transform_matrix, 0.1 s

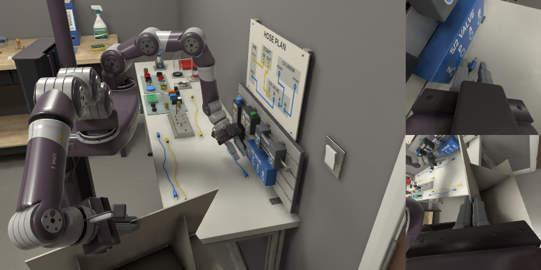R 224 -588 309, 49 61 -62, 36 -79 -49, 7. L 539 -1 88, 48 -58 -66, -85 -47 -21, 24. Base. Camera 367 -1121 847, 2 86 -51, 100 -2 0
right matrix: 0.794 0.364 0.488 0.224 -0.013 -0.791 0.612 -0.588 0.608 -0.492 -0.623 0.309; gripper: 0.007
left matrix: 0.191 -0.855 0.482 0.539 -0.667 -0.474 -0.575 -0.001 0.720 -0.212 -0.661 0.088; gripper: 0.024
base: 0.000 0.000 0.000

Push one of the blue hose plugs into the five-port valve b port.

right matrix: 0.794 0.364 0.488 0.224 -0.016 -0.789 0.615 -0.588 0.608 -0.496 -0.620 0.310; gripper: 0.000
left matrix: 0.191 -0.855 0.482 0.542 -0.667 -0.474 -0.575 -0.005 0.720 -0.212 -0.661 0.079
